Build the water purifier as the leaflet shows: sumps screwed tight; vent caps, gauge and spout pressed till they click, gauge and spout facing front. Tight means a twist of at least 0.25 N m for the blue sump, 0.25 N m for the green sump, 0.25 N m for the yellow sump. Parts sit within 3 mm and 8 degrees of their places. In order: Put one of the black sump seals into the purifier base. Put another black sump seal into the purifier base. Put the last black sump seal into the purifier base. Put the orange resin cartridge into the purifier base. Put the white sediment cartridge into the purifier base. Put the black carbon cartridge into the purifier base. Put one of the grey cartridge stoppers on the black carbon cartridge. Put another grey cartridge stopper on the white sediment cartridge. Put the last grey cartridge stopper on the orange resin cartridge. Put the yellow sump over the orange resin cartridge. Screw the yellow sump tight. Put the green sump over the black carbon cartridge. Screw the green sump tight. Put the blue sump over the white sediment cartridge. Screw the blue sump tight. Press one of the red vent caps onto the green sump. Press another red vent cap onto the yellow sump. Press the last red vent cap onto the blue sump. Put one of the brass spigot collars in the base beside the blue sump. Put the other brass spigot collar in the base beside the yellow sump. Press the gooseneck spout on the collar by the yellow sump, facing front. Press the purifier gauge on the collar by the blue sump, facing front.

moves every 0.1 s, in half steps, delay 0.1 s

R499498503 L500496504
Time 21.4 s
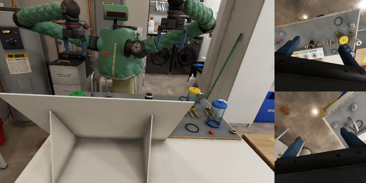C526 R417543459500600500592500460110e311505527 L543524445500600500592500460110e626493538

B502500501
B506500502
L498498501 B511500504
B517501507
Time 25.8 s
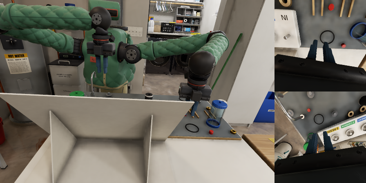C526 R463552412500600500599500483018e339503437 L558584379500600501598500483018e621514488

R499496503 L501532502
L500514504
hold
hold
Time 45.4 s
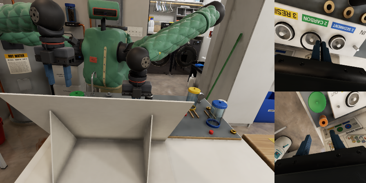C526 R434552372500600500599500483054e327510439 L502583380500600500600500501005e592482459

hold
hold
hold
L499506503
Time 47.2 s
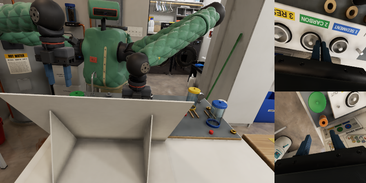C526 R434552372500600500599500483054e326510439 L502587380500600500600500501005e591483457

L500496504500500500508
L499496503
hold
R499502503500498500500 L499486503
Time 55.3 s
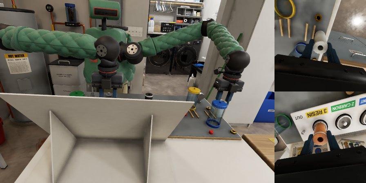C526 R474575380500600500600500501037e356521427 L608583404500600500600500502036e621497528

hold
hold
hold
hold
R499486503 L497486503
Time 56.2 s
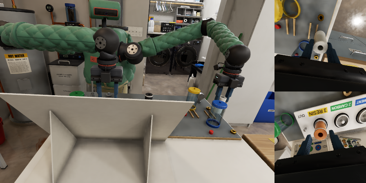C526 R474566380500600500600500504050e356518428 L604576404500600500600500502036e621495529

R432442544495474493500e431484521 L395456504
R414478554494468492478e405510523 L386474503
R410504558494464492500 L384486499
R413518566492460492500 L387488494
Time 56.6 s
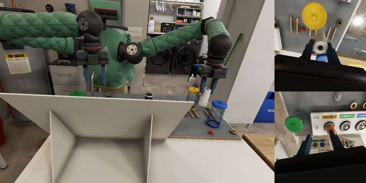C526 R459557390506600496597495525048e339513433 L581568405500600499600500502036e620494526

R422524572490456491500 L390490488
R432522579490456491500 L394490482
R443520581491458493500 L402490479e504542407
R456518575489462496500 L412490477e502546408
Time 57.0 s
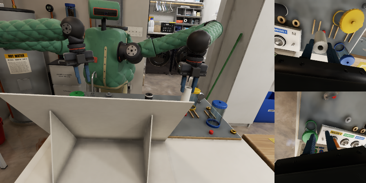C526 R441562407515598491581493558028e312523443 L556566400500600500600500502036e622501509

R469514565491470495500 L429492476e506566413
R479512553494478496500 L447494479e503558425
R484510548495482498500 L455494480
R482510549495482498500 L453492481e475468447
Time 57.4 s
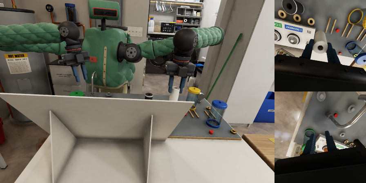C526 R436566419520597488569495572028e302528448 L543565395500600500600500502036e622509494

R479520553494482496500e470522517 L445490478e454414452
R478532555494482496500 L438490472e437388451
R478538555492482497500 L432492468e435408441
R484552548493482499500 L427496462e435430430
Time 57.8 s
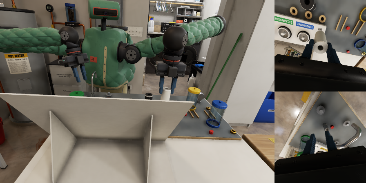C526 R432572431524596486558498581028e294533453 L530564388500600500600500502036e610490484

R491566534495482498500 L429500461
R494562522495486498500 L442506466e452472434
R496542511497492499500 L461510480e474496450
R499522507498496501500 L482506494
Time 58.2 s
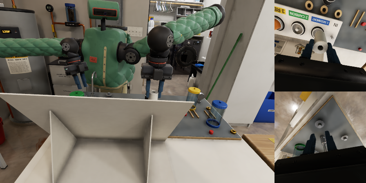C526 R430585435526595485550500587028e291541455 L518566381500600500600500502036e602483473

L494500502
hold
hold
hold
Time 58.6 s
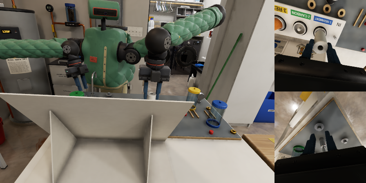C526 R430586435526595485549501587028e291542455 L517566381499600500600501502036e601483472

hold
hold
R501498502
hold
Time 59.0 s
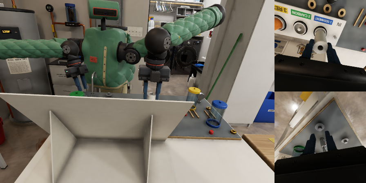C526 R430586435526595485549500587028e291542455 L517566381500600500600500502036e601483472

hold
hold
L499502503
L498510501500502500500
L499516503
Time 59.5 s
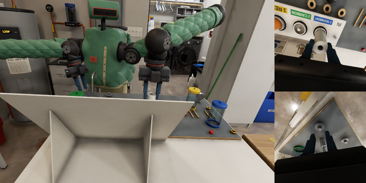C526 R430586435526595485549500587028e291542455 L517567381499600500600501501036e601484472

L499518503
L499520503
L499520503
L499516503
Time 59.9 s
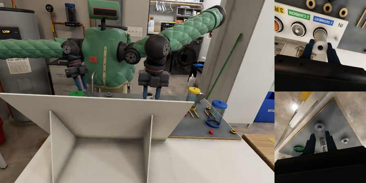C526 R430586435526595485549500587028e291542455 L517573381499600500600501501036e601485470

L499510503
L499506503
hold
hold
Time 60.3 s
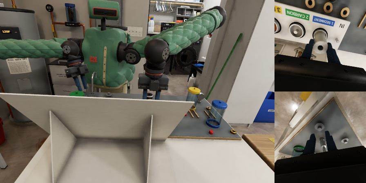C526 R430586435526595485549500587028e291542455 L517575380499600500600501501036e601486470

hold
L498498505500500500514
hold
L499496503
hold
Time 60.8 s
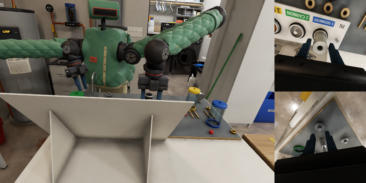C526 R430586435526595485549500587028e291542455 L517575381499600500600501501050e601486470

L499488503
L499474503
L500452511
L501430523
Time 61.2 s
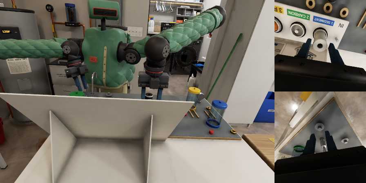C526 R430586435526595485549500587028e291542455 L517571381499600500600501501050e601485470

L503436547
L503468577
L506502595500500500504
L508520599
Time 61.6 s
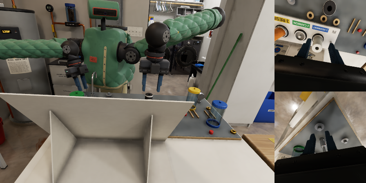C526 R430586435526595485549500587028e291542455 L518562393499600499600501501050e606486480

L507528588
L503532573
L501528554
L500522535
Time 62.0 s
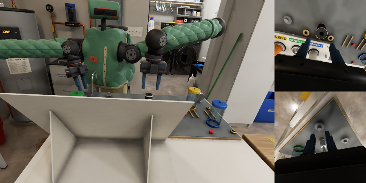C526 R430586435526595485549500587028e291542455 L519569411499600499600501501054e617499491

L501514517501500497500
hold
hold
hold
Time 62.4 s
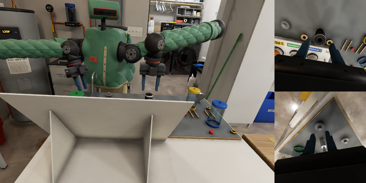C526 R430586435526595485549500587028e291542455 L519572413500600500600500501054e617500491

L499510503
L498526501
L500536500
L500540500
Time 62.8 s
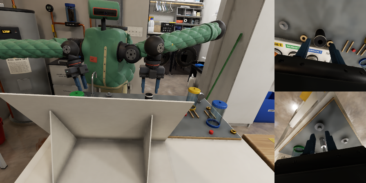C526 R430586435526595485549501587028e291542455 L519576412500600500600500501054e617501490

L499532503
L499520503
L499508503
hold
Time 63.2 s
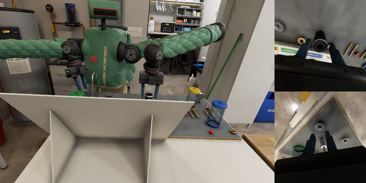C526 R430586435526595485549500587028e291542455 L519583412500600500600500501054e618503488

hold
L500496504501500502460
L500498504501500502460
L501498502500500500460
L499496503499500498462
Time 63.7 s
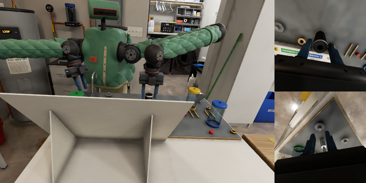C526 R430586435526595485549500587028e291542455 L519583412499600500600501501038e618504488

L499494503
L499478503
L497458499
L486434487
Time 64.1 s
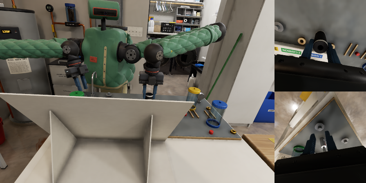C526 R430586435526595485549500587028e291542455 L519581412500600500600500501037e618503488

L473422468
L457430446
L445452432
L436472421
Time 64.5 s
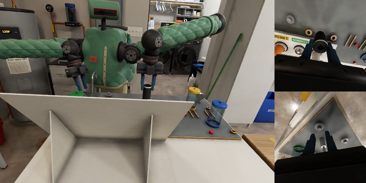C526 R430586435526595485549501587028e291542455 L514567405500600500600500501037e610490484

L436484417
L442494425
L451500436
L467506460
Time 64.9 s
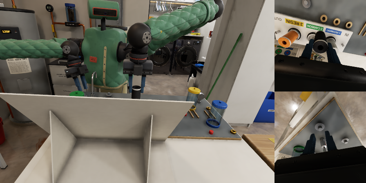C526 R430586435526595485549500587028e291542454 L501564387501600501600499501037e593475468

L481508476
L492506492
hold
hold
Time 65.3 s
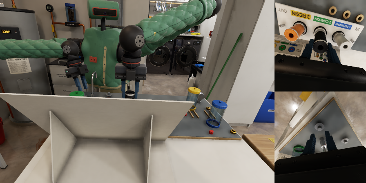C526 R430586435526595485549501587028e291542454 L496566380500600500600500501037e587473461

hold
R498508501 L497504499
R498518501499498498500 L499510498
R498526501 L500516500
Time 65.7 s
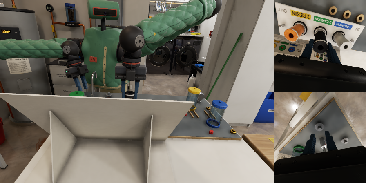C526 R430587435526595485549501587028e291542454 L496566380500600500600500501037e586473461

R499528503 L499518503
R500524504 L499518503
R500514504 L499520503
R499506503 L499516503
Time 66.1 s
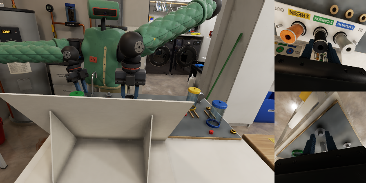C526 R430593435527595485548500588028e291547455 L496571380500600500600500501037e586474459

R499502503500502500472 L499512503
L499506503
R499498503500500500500 L499502503
hold
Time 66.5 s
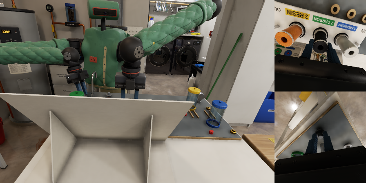C526 R430594435527595485549500587013e291548455 L496575380500600500600500501037e586475458

hold
hold
hold
L499496503500500500513
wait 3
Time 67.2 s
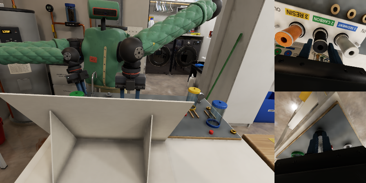C526 R430594435527595485549500587013e291548455 L496575380500600500600500501050e586475458

R499486503 L497488503
R499468503 L497472503
R500440500500502500500e502464499 L505448507
R503410497500506500500e507446497 L515422511
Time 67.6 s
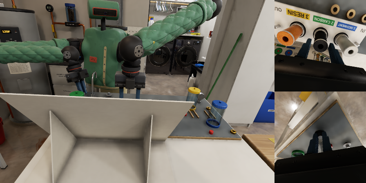C526 R430592435527595485549500587013e291546455 L496572380500600500600500501050e586474459

R508392492500508500500e513440494 L535418520
R513390484500508500500e522440491 L559430531
R524396466500508500500e532446482 L578452540500500500524
R534414448500508500500e545456474 L586474544
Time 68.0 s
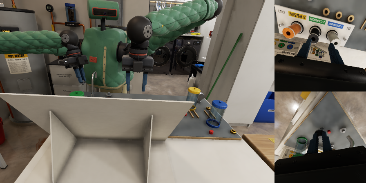C526 R433568432526595483554500584013e296529452 L506556385499600500600501501050e598478473

R543438432500510500500e558466467 L591488544
R551466421500512500500 L590496546
R552490423500512500500 L581500541
R548500434497510499500 L569504538
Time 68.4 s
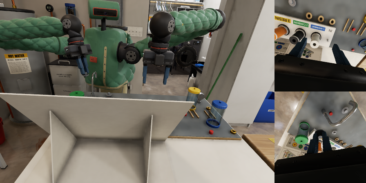C526 R442557418524595482560500580013e305523447 L523554393499600500600501501074e611490485

R544504444497510499500 L561504535
R539504455497510499500 L555504531e540598518
R537504465 L546504526
R537504469498506501500 L541506524e517544519
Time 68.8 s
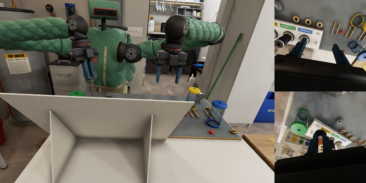C526 R452558405523595480566500576013e317523440 L537555400499600500600501501074e622511493

R535502470500506500500 L538504523e507492536
R530500474499506498500 L536502524e498456546
R540502472499506498500 L542504528e493436560
R559504464498506501500 L560506533e492440573
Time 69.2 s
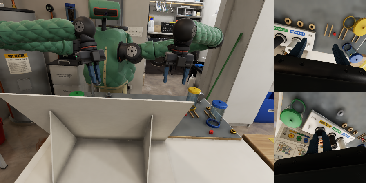C526 R461559397522595479569500572013e328523435 L547557404499600500600501501074e624507507

R578504458498508501500 L575508538e495458579
R592506456499508498500 L585512542
R598506456499508498500 L589512545
R588506462497508499500 L576510541
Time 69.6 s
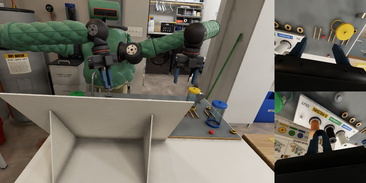C526 R476561388521595478572500569013e343522430 L561560411499600500600501501074e622500523

R576504470497506499500 L563506536
R553502477 L543502525
R535500485499502498500 L527500517
R515498494 L512498508
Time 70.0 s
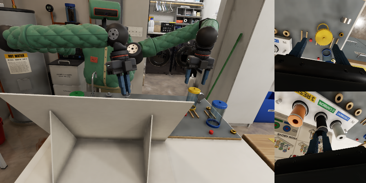C526 R494562381520595477575500566013e362522426 L576562419499600500600501501074e620495538

R503496501
hold
hold
hold
hold
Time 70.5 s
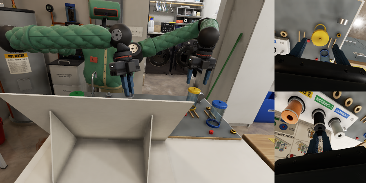C526 R496562380521595477576500565013e362522426 L578562419500600500600500501074e620495539

hold
R498496505
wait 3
R499502503
R499510503498500501500
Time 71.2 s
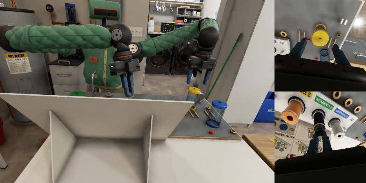C526 R495562380521595477576500565013e362522426 L577562419500600500600500501074e620495538

R499514503
R499514503
R499512503
R497510503
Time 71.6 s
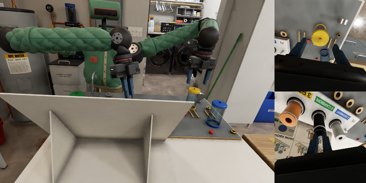C526 R496566380520595476576500565013e362524426 L577562419500600500600500501074e620495538

hold
R498500501
hold
R499498503
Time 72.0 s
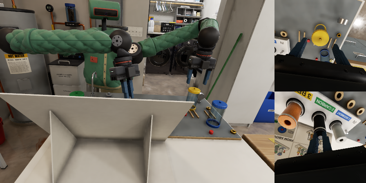C526 R495567380520595476576500565013e362524425 L577562419500600500600500501074e620495538

hold
hold
R499498503500500500512
hold
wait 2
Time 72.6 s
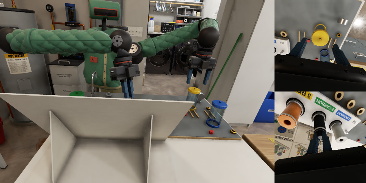C526 R496567380520595476576501565014e362524425 L577562419500600500600500501074e620495538

R497494503
R496480506
R493470514503502501500 L498496505
R483480546506504504500
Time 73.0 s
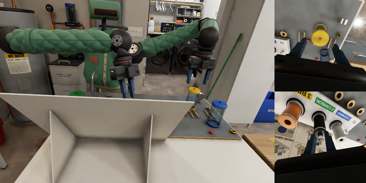C526 R495566381520595476576501565025e362524426 L577562419500600500600500501074e620495538

R469498581512508508503
R461514597517510510500e486490504
R460528600521512513500e492498501
R465548591522514515500
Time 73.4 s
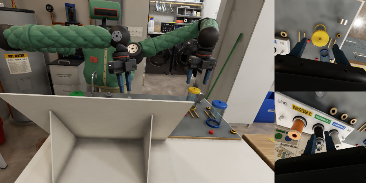C526 R489566397513598484580499560028e357520427 L577562420500600500600500501074e620495539

R470566578520514515500
R479570553516512513500
R487566532513508510500
R492550517508504508500
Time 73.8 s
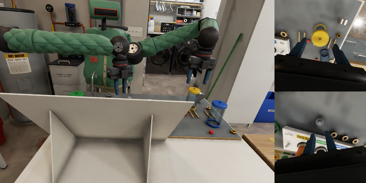C526 R484581411502600497585500552028e357526426 L577562419500600500600500501074e620495538

R495530509503502503500
R498514505
hold
hold
